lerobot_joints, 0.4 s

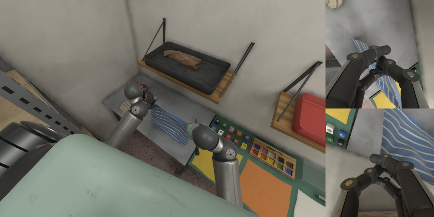R joints -1 1 -28 130 -53 -100 -34, 433 -15 263, 54 11 -84, -35 93 -10, 0, tips 0 -2 143, 23 -7 142, 0 9 149, -23 -9 142. L joints 1 14 -13 129 53 -102 108, 499 258 266, 48 -6 -88, 68 -61 41, 0, tips 0 3 143, 23 9 142, 0 -12 150, -23 9 142. Torso joints 853. Base. Head 23 54. Camera 119 29 829, 54 22 -81, 39 -92 0
{"right_j1.pos": -0.9, "right_j2.pos": 1.1, "right_j3.pos": -27.7, "right_j4.pos": 129.8, "right_j5.pos": -53.0, "right_j6.pos": -100.1, "right_j7.pos": -33.9, "right_grip.pos": 0, "right_thumb_x.pos": 0.0, "right_thumb_y.pos": -2.3, "right_thumb_z.pos": 142.7, "right_index_x.pos": 23.0, "right_index_y.pos": -7.4, "right_index_z.pos": 141.6, "right_middle_x.pos": 0.0, "right_middle_y.pos": 9.3, "right_middle_z.pos": 149.3, "right_ring_x.pos": -23.0, "right_ring_y.pos": -8.9, "right_ring_z.pos": 142.0, "left_j1.pos": 1.2, "left_j2.pos": 14.3, "left_j3.pos": -12.6, "left_j4.pos": 128.7, "left_j5.pos": 53.4, "left_j6.pos": -102.5, "left_j7.pos": 107.8, "left_grip.pos": 0, "left_thumb_x.pos": 0.0, "left_thumb_y.pos": 3.4, "left_thumb_z.pos": 143.2, "left_index_x.pos": 23.0, "left_index_y.pos": 8.9, "left_index_z.pos": 141.7, "left_middle_x.pos": 0.0, "left_middle_y.pos": -11.9, "left_middle_z.pos": 149.7, "left_ring_x.pos": -23.0, "left_ring_y.pos": 9.3, "left_ring_z.pos": 142.1, "t1.pos": 852.7, "forward.pos": 0.0, "left.pos": 0.0, "turn_left.pos": 0.0, "pan.pos": 22.8, "tilt.pos": 54.4}

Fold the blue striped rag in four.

{"right_j1.pos": 4.1, "right_j2.pos": 2.4, "right_j3.pos": -27.3, "right_j4.pos": 122.6, "right_j5.pos": -53.5, "right_j6.pos": -95.0, "right_j7.pos": -34.0, "right_grip.pos": 0, "right_thumb_x.pos": 0.0, "right_thumb_y.pos": 11.6, "right_thumb_z.pos": 134.7, "right_index_x.pos": 23.0, "right_index_y.pos": -7.2, "right_index_z.pos": 141.2, "right_middle_x.pos": 0.0, "right_middle_y.pos": -9.1, "right_middle_z.pos": 140.5, "right_ring_x.pos": -23.0, "right_ring_y.pos": -9.4, "right_ring_z.pos": 141.0, "left_j1.pos": 5.5, "left_j2.pos": 9.6, "left_j3.pos": -9.9, "left_j4.pos": 120.3, "left_j5.pos": 53.9, "left_j6.pos": -100.2, "left_j7.pos": 103.8, "left_grip.pos": 0, "left_thumb_x.pos": 0.0, "left_thumb_y.pos": -11.5, "left_thumb_z.pos": 134.6, "left_index_x.pos": 23.0, "left_index_y.pos": 8.8, "left_index_z.pos": 141.6, "left_middle_x.pos": 0.0, "left_middle_y.pos": 7.3, "left_middle_z.pos": 141.5, "left_ring_x.pos": -23.0, "left_ring_y.pos": 9.6, "left_ring_z.pos": 141.2, "t1.pos": 852.8, "forward.pos": 0.0, "left.pos": 0.1, "turn_left.pos": 0.0, "pan.pos": 22.6, "tilt.pos": 54.3}
